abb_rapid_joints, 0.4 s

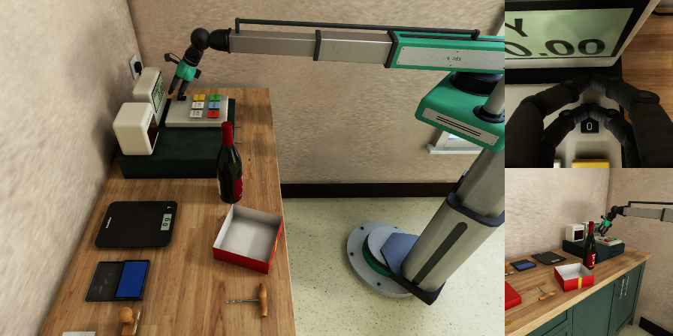R joints -38 222 275 4 -60 82, 902 693 153, 36 36 -86, 71 -70 0, 0, tips 18 -5 147, 18 7 147, -18 6 146, -18 -6 146. Torso joints 943. Camera -72 1272 811, 49 -52 -70, -72 -69 1
MoveAbsJ [-38.3,222.3,274.9,4.1,-60.0,82.1], vmax, fine, tool0;
g_MoveTo 0.0;
Set_thumb [18.4,-5.0,146.7];
Set_index [18.4,7.2,147.1];
Set_middle [-18.4,6.0,145.8];
Set_ring [-18.4,-5.7,145.8];
Set_torso [943.1];

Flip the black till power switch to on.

MoveAbsJ [-38.2,218.8,271.4,4.3,-58.8,81.9], vmax, fine, tool0;
g_MoveTo 6.7;
Set_thumb [18.4,-16.1,148.6];
Set_index [18.4,17.1,148.7];
Set_middle [-18.4,17.3,148.9];
Set_ring [-18.4,-17.0,148.9];
Set_torso [941.5];
